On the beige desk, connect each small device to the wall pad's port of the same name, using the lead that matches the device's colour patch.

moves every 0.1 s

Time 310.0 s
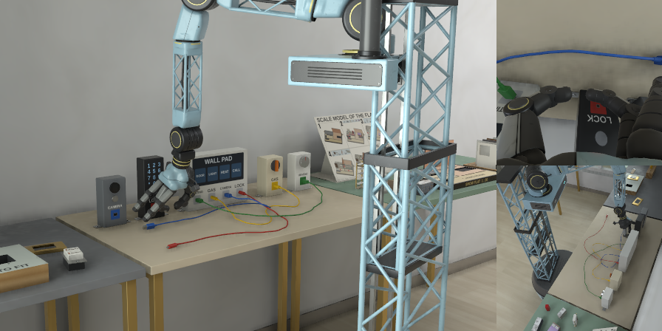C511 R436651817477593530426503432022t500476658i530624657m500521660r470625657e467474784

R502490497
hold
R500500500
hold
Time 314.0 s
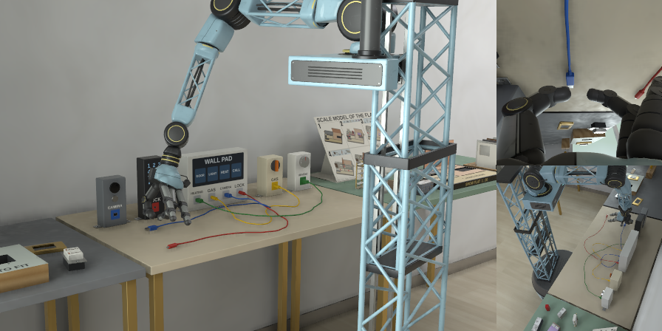C511 R428652782478593469568492427026t500474658i530624657m500523660r470625657e489485832

R495524510
R496521508
R498515506
R499507503
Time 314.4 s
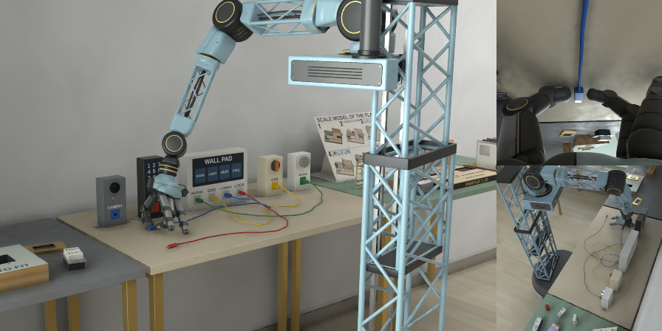C511 R426660785478592469568492427025t500475657i530624657m500523660r470625657e491495834

hold
hold
R501502499500500500500t500501501m500498500
Rt500505501m500495500
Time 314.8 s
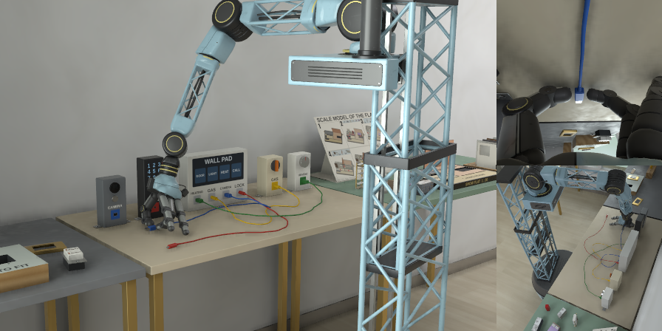C511 R426660785477593470568493427024t500475657i530624657m500522660r470625657e490495834

Rm500495500
Rm500495500
Rt500502501m500495500
Rt500502501m500495500
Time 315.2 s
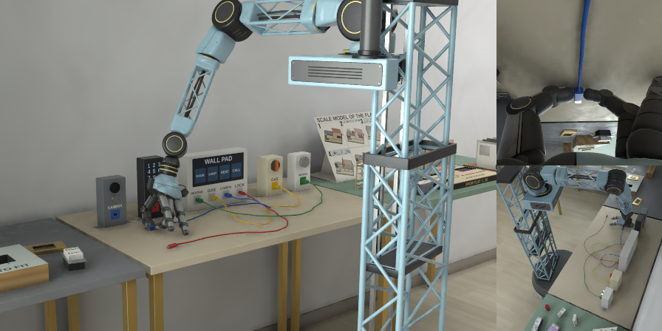C511 R426660785477593470568493427014t500479657i530624657m500517660r470625657e490494834

R501502499t500498501m500499500
Rt500501499i500499501m500495497r500497502
Rt500504498i500495504m500490494r500493506
Rt500507497i500491507m500486492r500493506
Ri500492506m500488493r500492506
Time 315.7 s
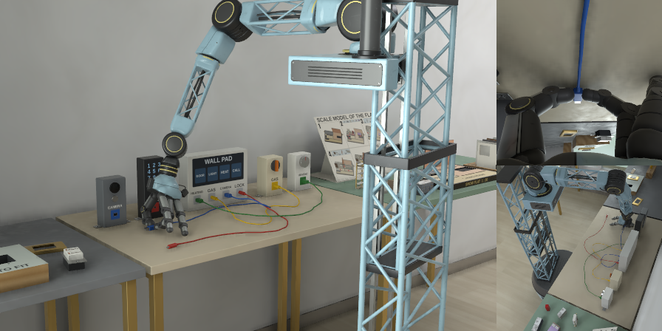C511 R426660785477593470568493427011t500480656i530621660m500514659r470619661e490495834

Rt500508497i500492506m500488494r500492506
Ri500492506r500492506
Rm500487494r500492505
Ri500492506r500492505
